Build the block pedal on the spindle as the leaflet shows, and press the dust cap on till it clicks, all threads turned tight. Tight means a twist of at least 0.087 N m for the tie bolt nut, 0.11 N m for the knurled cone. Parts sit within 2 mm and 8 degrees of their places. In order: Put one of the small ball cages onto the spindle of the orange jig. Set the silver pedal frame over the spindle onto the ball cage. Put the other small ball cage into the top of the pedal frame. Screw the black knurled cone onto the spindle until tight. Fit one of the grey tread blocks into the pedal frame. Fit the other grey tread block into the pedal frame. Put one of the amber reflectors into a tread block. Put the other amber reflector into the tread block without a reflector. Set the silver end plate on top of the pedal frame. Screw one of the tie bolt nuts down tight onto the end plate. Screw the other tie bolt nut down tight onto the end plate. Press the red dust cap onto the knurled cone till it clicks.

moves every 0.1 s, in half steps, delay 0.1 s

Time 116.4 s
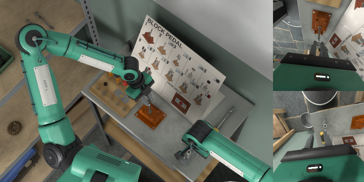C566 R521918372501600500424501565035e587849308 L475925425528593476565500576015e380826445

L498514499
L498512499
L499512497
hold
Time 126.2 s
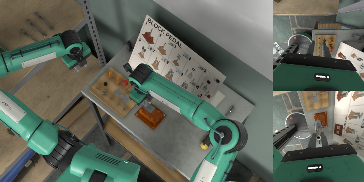C566 R473908422500600501565499576018e541836359 L406919464500600501577499563027e325850420

R517506515
R513504513
R509506505
R503510499
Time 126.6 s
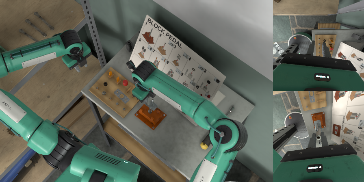C566 R476910425501600500565500576018e541838360 L406919464500600501577499563027e325850420

R499514497
R499516497
R500514496
R500512496
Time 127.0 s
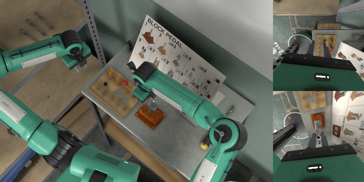C566 R476913425501600500565499576018e541840361 L406919464500600501577499563027e325850420

hold
hold
hold
R501508498
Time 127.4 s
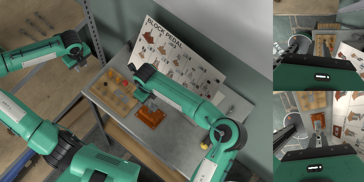C566 R477915425501600500565499576018e541841361 L406919464500600501577499563027e325850420

R501522498
R500538496
R500550496
R502554497
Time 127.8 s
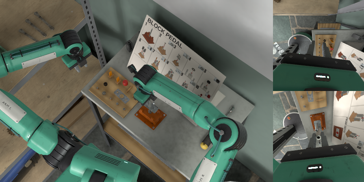C566 R476920425501600500565499576018e541843362 L406919464500600501577499563027e325850420

R502550497
R500540496
R500528496
R500518496
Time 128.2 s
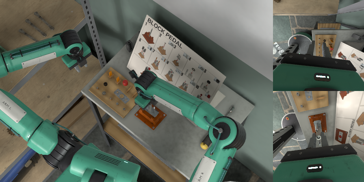C566 R477932426501600500565499576018e541849365 L406919464500600501577499563027e325850420

R500512496
hold
hold
hold
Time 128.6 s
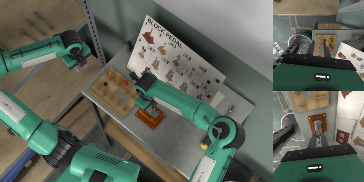C566 R477935426501600500565499576018e541850365 L406919464500600501577499563027e325850420

Le504492500
Re495498501 Le512466496
Le520446494
Le527436491
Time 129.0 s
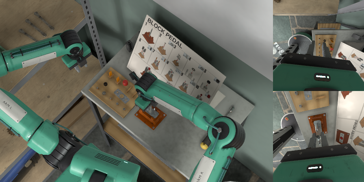C566 R477935426501600500565499576018e541850365 L406919464500600501578499563027e326846420

Le530436490
Le522456495
hold
hold
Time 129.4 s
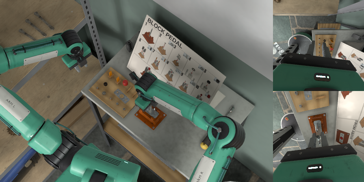C566 R477935426501600500565499576018e541850365 L406919464500600501577499563027e331833417

L501498498
hold
hold
R502502497500500500511
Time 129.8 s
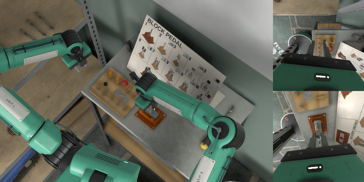C566 R476935426501600500565499576018e541850365 L406919464500600501577499563027e331833417

hold
hold
hold
R499490497 L501502494500502500500
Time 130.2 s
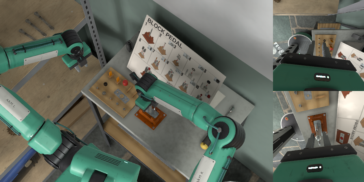C566 R477935425501600500565499576029e541850365 L406919464500600501577499563027e331833417

R499480497 L508510491
R500462496 L519524484500506500500
R503440495 L533544473500510500500
R516434482 L544560466500512500500
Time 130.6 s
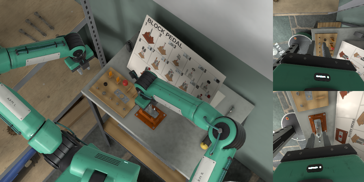C566 R477929425501600500565499576029e541848365 L410923461500600500580499560027e332834419

R540450457 L549570462501512498500e528536554
R560468436 L550572460501512498500e536534557
R571478426 L548566464500512500500e543528556
R574484423499500502500 L539556470500510500500e541524548
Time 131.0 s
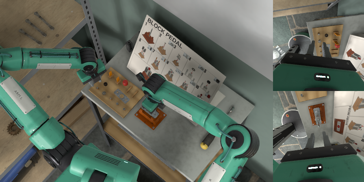C566 R486919415501600501565499576029e550841356 L420939454500600500585500553027e338841431

R573486422 L524550480501508498500e532520536
R573486422 L512538488
R572484424 L503524495
R572484424e555492417 L500512496
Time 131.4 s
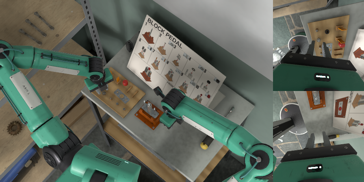C566 R502916399500600501565499576029e565837339 L425949450500600501587499549027e346845439

R573486422e551494412 L500504496
R573486422e553504406
R573486422e547508402
R568486427e538508406
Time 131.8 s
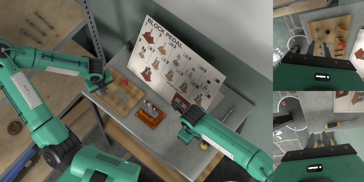C566 R518913383500600501565499576029e578836318 L425950450501600501587499549027e346846440

R564488433e533512410
R553492443e526516422 L498498499
R542496453e519514437
R530500467e512512458
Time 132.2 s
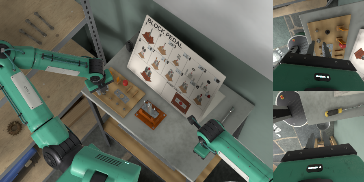C566 R531911369500600501565499576029e585839298 L425950450501600501587499549027e346846439

R516508482e507510481
R506510494499500502500e504508498
hold
hold
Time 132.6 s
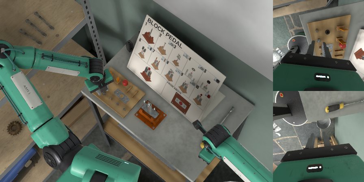C566 R534913366500600500565500576029e587841292 L425950450501600501587499549027e346846440

hold
hold
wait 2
L501506498
L501516498
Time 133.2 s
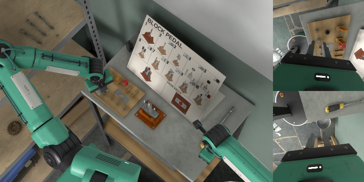C566 R534913366500600500565500576029e587841292 L425951450501600501587499549027e346846440

L501520498
L499520497
L499514497
L499508497
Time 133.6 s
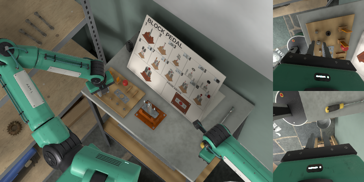C566 R534913366500600500565500576029e587841292 L425955450501600501587499549027e348847442

hold
hold
hold
L499498497500500500473
hold
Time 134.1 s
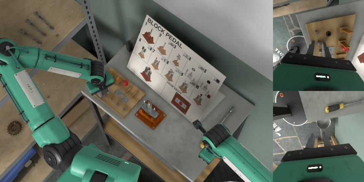C566 R534913366500600500565500576029e587841292 L425956450501600501587499549026e349847442

hold
hold
L501490498
L501480498
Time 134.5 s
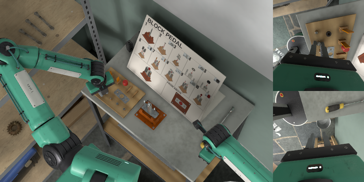C566 R534913366500600500565500576029e587841292 L425956450501600500587499549015e349848442

L511466493
L529450483
L549442473
L566442465
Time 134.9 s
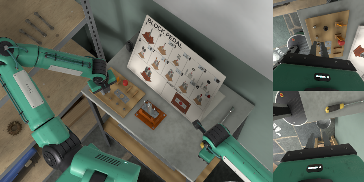C566 R534913366500600500565500576029e587841292 L429947448501600501587499549015e350844441

L575444461
L576444460
L576444460
L576444460498500499500
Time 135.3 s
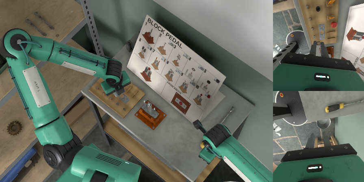C566 R534913366500600500565500576029e587841292 L445935440500600501587499549015e365832443

L576446460e570472505
L578448461e564490511
L574454463500500500500e559508519
L568462464e555520524
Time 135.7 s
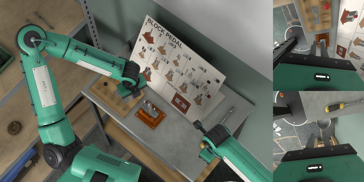C566 R534913366500600500565500576029e587841292 L462924432500600501587500549015e380825444

L558474470e551516519
L548482475498500499500e549502508
L532492482
L515504490
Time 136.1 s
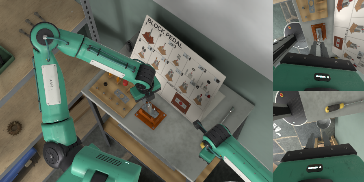C566 R534913366500600500565500576029e587841292 L474919426499600501587500549015e392826447

L504508498
L498504499
hold
hold
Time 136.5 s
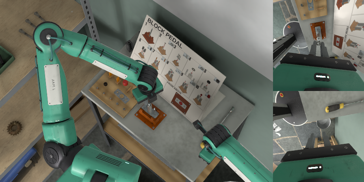C566 R534913366500600500565500576029e587841292 L476920425500600500587500549015e395826447

hold
L498500499
hold
L497502501
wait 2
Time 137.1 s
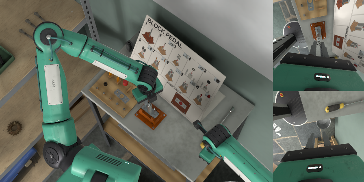C566 R534913366500600500565500576029e587841292 L476921425500600501587500549015e395826447

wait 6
L499496497
hold
hold
hold
L498512499
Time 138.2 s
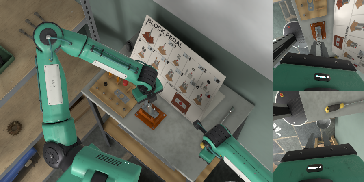C566 R534913366500600500565500576029e587841292 L476920425500600500587500549015e395826447

L498524499502498501500
L499526497
L499524497
L498520499
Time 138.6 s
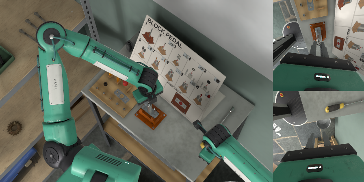C566 R534913366500600500565500576029e587841292 L476925425499600501587500550015e397827448

L498514499
L498506499
hold
hold
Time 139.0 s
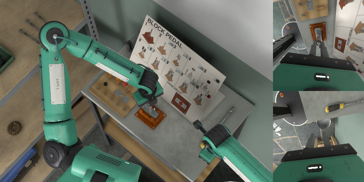C566 R534913366500600500565500576029e587841292 L476928425499600501587500549015e399828448

L498504499
L498510499
L498510499
L499506497
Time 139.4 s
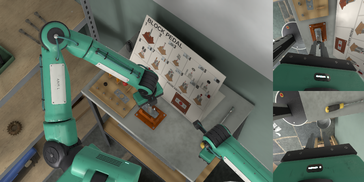C566 R534913366500600500565500576029e587841292 L476930426499600501587500550015e399828449

L499504497
hold
L498502499
hold
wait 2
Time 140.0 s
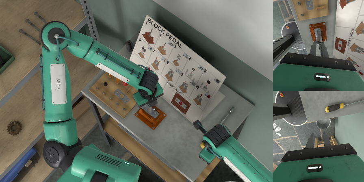C566 R534913366500600500565500576029e587841292 L476930426499600501587500550015e399829449

hold
hold
L498502499500500500510
L498502499500500500509
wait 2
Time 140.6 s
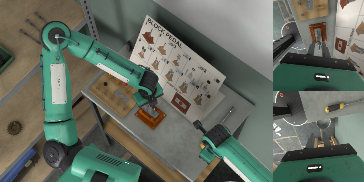C566 R534913366500600500565500576029e587841292 L476931426499600501587500550024e400829449

L498492496
L499480497e492502502
L492468505
L477458514
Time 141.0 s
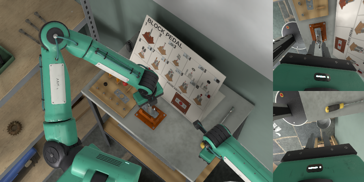C566 R534913366500600500565500576029e587841292 L476928426499600501587500549024e399829449

L466462521500500500503
L457482528
L461500526
L470506519500500500500
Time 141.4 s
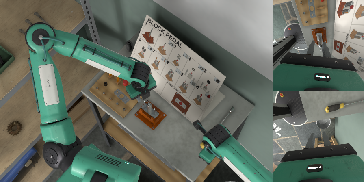C566 R534913366500600500565500576029e587841292 L468922431499600501587500550027e387829448

L481504512
L486504508
L477510514
L461518526
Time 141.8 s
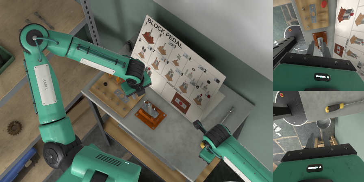C566 R534913366500600500565500576029e587841292 L464924434499600501587500549027e381831448

L445528537e439542505
L432534547501502498500
L426540553
L425540550500500500500
